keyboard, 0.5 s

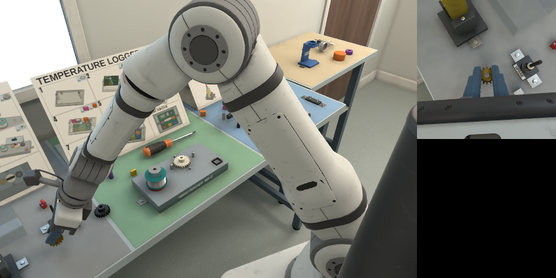R -358 590 431, -55 82 -14, -26 -1 97, 17. Camera 644, -1 60 80, 100 1 0

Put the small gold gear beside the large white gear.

> d72 r51 w72 e7 x17
